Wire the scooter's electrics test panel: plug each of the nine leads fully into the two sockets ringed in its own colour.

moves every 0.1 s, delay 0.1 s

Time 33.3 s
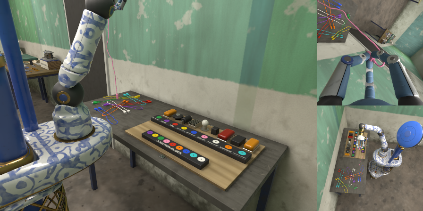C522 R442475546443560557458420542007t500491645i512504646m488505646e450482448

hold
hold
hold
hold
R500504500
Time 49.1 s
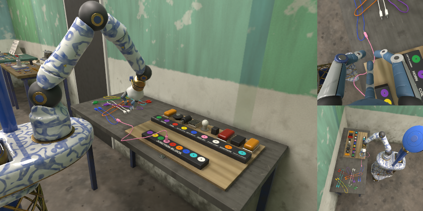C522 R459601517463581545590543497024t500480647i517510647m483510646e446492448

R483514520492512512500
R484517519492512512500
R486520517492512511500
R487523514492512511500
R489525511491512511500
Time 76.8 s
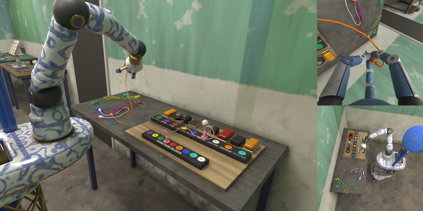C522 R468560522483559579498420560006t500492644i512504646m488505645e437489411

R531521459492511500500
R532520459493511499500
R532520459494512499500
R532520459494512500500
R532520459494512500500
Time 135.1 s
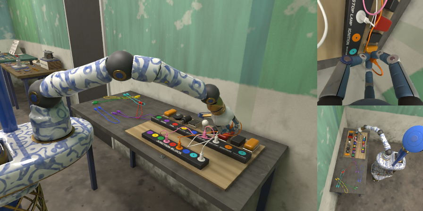C522 R581606454554575538562434542006t500492644i511503646m488503646e472530416

R501526503
R500519502
R500510501
hold
hold
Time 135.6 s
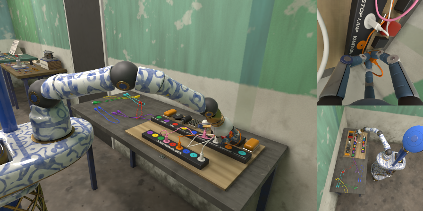C522 R582615454555574538561433542006t500492644i511503646m488503646e474536415

hold
hold
R499505502500500498500t500506497
R498509503501500497500
R499510502
R499508500
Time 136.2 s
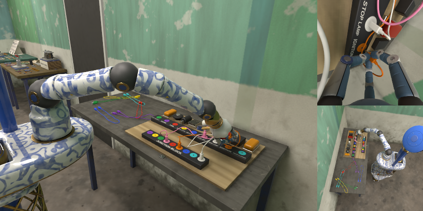C522 R581618455557573539560431542006t500492644i511503646m488503646e474536415

R500505500
R499503500500501500500
R496501497500505500500
R493500494500509500500
R491499492500511500500
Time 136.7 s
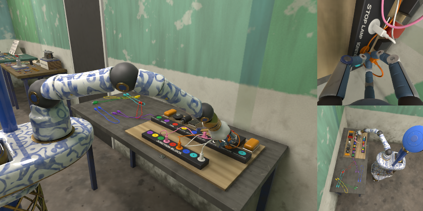C522 R580620454559573536561431539005t500492644i511503646m488503646e474537414

R491499492500512500500
R491499493500512500500
R492499494499511500500
R498499499499507500500
R504499505
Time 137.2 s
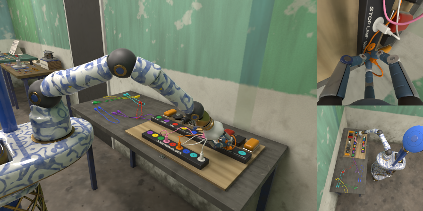C522 R576619450565572523568431526005t500492644i511503646m488503646e472526420

R506500508
R506500509
R507500509
R507500508
R508499509
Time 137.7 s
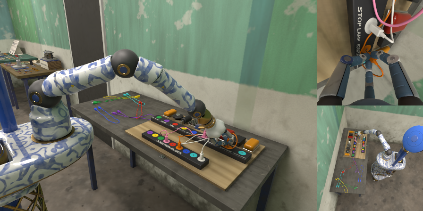C522 R579620454565573523568431525006t500492644i511503646m488503646e473527425

R508499509
R509500509i485494492
R509500508
R509499509
R507499508
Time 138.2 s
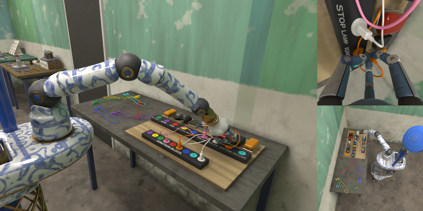C522 R584619459565573523568431525006t500492644i511503646m488503646e475531430

R502497503
R496495496
R492495491i484494491
R491498491
R491500492
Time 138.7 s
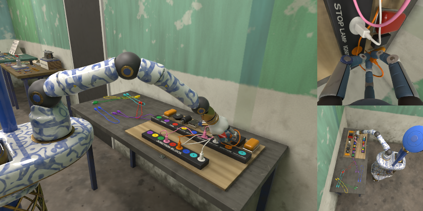C522 R583618458565573523568431525006t500492644i511503646m488503646e475530431

R492500492
R495501495
hold
R500500500
hold
hold
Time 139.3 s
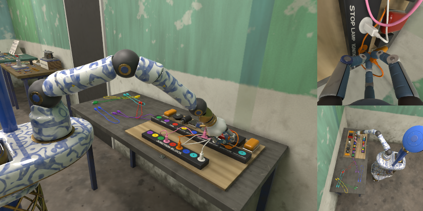C522 R580618456565573523568431525006t500492644i511503646m488503646e474528427

R500502498501500500500
R500504497
R500504498
R500504500
R500506500
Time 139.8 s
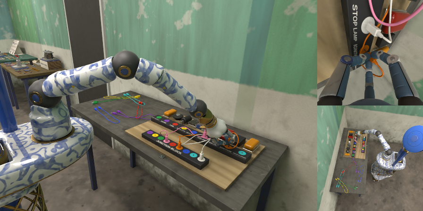C522 R580620455565572523568431525006t500492644i511503646m488503646e474529426

R500507499
hold
R500503500t500505497
R500502500500500501500
hold
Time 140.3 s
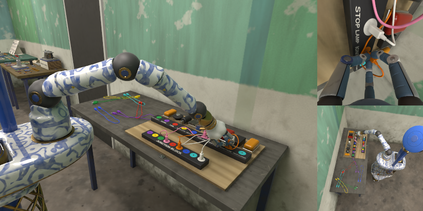C522 R580621455565572523568431524005t500493644i511504646m488503646e474530426

hold
R500505500t500507496i481492488m519493489
R500508500t500515491i473487479m527488480
R501510500t500517489i470486476m530486477
R501511501i470485476m531486476
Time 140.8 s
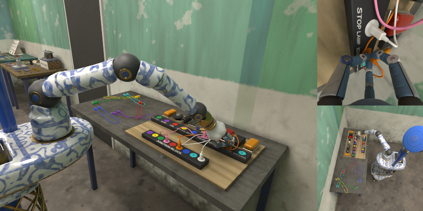C522 R580623455565573523568431524004t500494643i510504645m488503645e475531426

R502512501t500517489i470485475m531486475
R502512502i469484474m532485474
R502510501t500517489i468484473m533484473
R502509500t500519487i468484474
R502505500
